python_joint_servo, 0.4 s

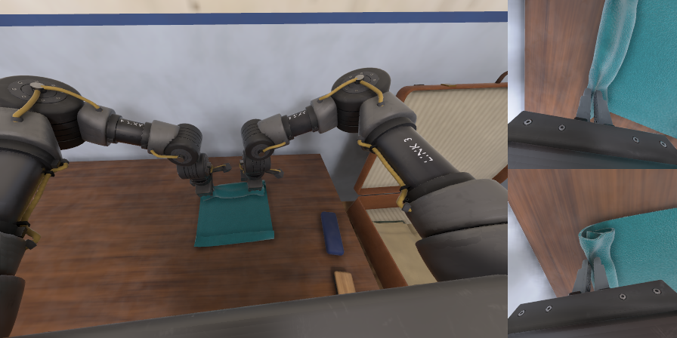R joints 97 4 -115 101 -64 -16 93, 533 -40 185, 32 4 -95, -95 -2 -32, 8. L joints 99 15 -119 110 -61 -19 92, 528 123 184, 32 -3 -95, -95 -2 -31, 7. Torso joints 701. Base. Head -6 49. Camera 128 -7 734, 66 -7 -75, -10 -100 0
right.servo_j([1.688, 0.078, -2.008, 1.757, -1.117, -0.286, 1.629])
right.gripper.move(0.008)
left.servo_j([1.725, 0.270, -2.077, 1.913, -1.068, -0.331, 1.611])
left.gripper.move(0.007)
torso.move(0.701)
base.move(0.000, 0.000, 0.000)
head.move(-0.099, 0.851)

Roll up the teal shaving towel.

right.servo_j([1.704, 0.071, -2.046, 1.902, -1.133, -0.568, 1.769])
right.gripper.move(0.007)
left.servo_j([1.740, 0.260, -2.125, 2.050, -1.076, -0.620, 1.736])
left.gripper.move(0.005)
torso.move(0.696)
